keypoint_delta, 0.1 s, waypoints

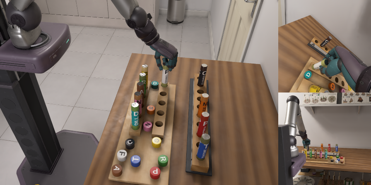R 103 561 799, 0 100 0, 99 -1 -16, 10, tips 15 28 124, 15 64 125, 6 44 71, -10 40 63, -21 40 56. Base. Camera 685, 0 65 76, 100 1 0

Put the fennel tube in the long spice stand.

R502461498510500499489501502t501509498i501492498m500500495r500500497l501501497 B500500500
